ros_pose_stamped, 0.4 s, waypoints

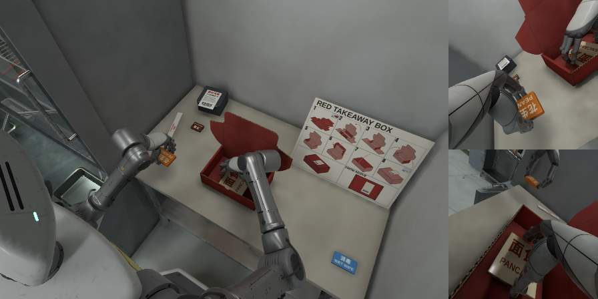R 600 -34 832, 0 0 -100, 0 100 0, 104, tips 9 -12 132, 25 114 134, 7 113 135, -10 113 131. L 505 233 922, 0 0 -100, -100 4 0, 50, tips 13 -16 134, 25 -82 135, 7 -82 135, -11 -83 131. Base. Camera 119 -300 1827, 48 32 -82, 53 -85 -2
right_pose: {position: {x: 0.6003, y: -0.0335, z: 0.8321}, orientation: {x: 0.000, y: -1.000, z: -0.001, w: 0.001}}
right_gripper: {position: 0.1037}
right_thumb: {thumb_x: 0.0085, thumb_y: -0.0118, thumb_z: 0.1324}
right_index: {index_x: 0.0255, index_y: 0.1138, index_z: 0.1341}
right_middle: {middle_x: 0.0071, middle_y: 0.1135, middle_z: 0.1349}
right_ring: {ring_x: -0.0104, ring_y: 0.1133, ring_z: 0.1310}
left_pose: {position: {x: 0.5048, y: 0.2326, z: 0.9216}, orientation: {x: -0.691, y: 0.723, z: 0.003, w: 0.001}}
left_gripper: {position: 0.0498}
left_thumb: {thumb_x: 0.0129, thumb_y: -0.0160, thumb_z: 0.1340}
left_index: {index_x: 0.0248, index_y: -0.0815, index_z: 0.1354}
left_middle: {middle_x: 0.0067, middle_y: -0.0823, middle_z: 0.1350}
left_ring: {ring_x: -0.0115, ring_y: -0.0827, ring_z: 0.1315}
base: {forward: 0.0000, left: 0.0000, turn_left: 0.000}

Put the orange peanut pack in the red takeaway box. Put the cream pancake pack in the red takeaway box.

right_pose: {position: {x: 0.5973, y: -0.0535, z: 0.9035}, orientation: {x: 0.000, y: -1.000, z: -0.001, w: 0.001}}
right_thumb: {thumb_x: 0.0075, thumb_y: -0.0178, thumb_z: 0.1294}
right_index: {index_x: 0.0245, index_y: 0.1196, index_z: 0.1307}
right_middle: {middle_x: 0.0061, middle_y: 0.1205, middle_z: 0.1316}
right_ring: {ring_x: -0.0114, ring_y: 0.1203, ring_z: 0.1277}
left_pose: {position: {x: 0.5426, y: 0.1399, z: 0.9276}, orientation: {x: -0.682, y: 0.731, z: -0.002, w: -0.002}}
left_gripper: {position: 0.0355}
left_thumb: {thumb_x: 0.0139, thumb_y: -0.0379, thumb_z: 0.1300}
left_index: {index_x: 0.0237, index_y: -0.0694, index_z: 0.1334}
left_middle: {middle_x: 0.0064, middle_y: -0.0755, middle_z: 0.1342}
left_ring: {ring_x: -0.0109, ring_y: -0.0791, ring_z: 0.1305}
base: {forward: 0.0000, left: 0.0001, turn_left: 0.001}
